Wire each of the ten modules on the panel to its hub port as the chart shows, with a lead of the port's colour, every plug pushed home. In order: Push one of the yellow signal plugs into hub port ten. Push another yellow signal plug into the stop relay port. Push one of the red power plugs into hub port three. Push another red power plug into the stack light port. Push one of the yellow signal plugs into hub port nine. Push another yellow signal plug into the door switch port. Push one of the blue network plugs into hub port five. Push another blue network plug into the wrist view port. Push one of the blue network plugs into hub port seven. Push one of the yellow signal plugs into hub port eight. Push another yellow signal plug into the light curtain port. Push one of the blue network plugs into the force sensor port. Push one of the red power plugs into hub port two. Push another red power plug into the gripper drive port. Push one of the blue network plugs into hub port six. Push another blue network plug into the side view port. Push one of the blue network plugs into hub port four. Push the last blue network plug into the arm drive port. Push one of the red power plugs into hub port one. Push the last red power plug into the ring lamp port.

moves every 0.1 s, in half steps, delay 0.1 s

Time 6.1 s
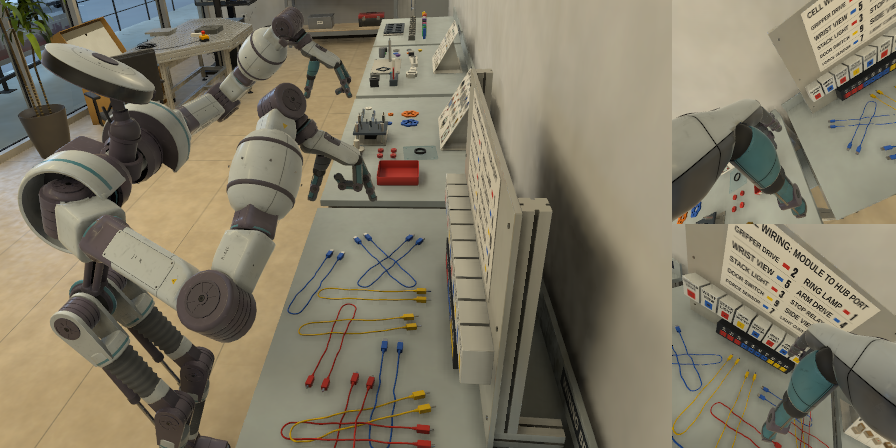C531 R495648530500600500599500488085t521486652i522629653m508554593e436659444 L485633688501600500401501513102t521514652i526371653m505411646e382651736

hold
Lm500501492
Lm500500494
hold
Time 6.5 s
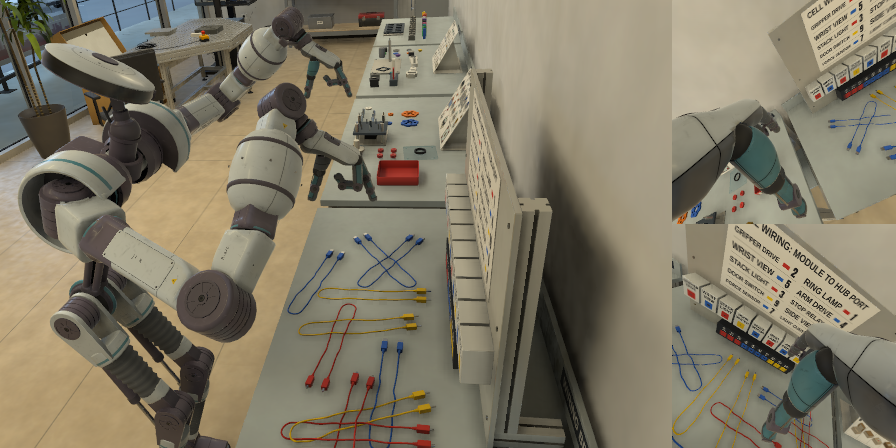C531 R495648530500600500599500488085t521486652i522629653m508554593e436659444 L485633688501600500401501513085t521514652i522371653m508446597e382651736

hold
hold
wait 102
R505510502498494499500t500501501i500492502e496496494
R514522508494488499500t500505501i500489502e492488488
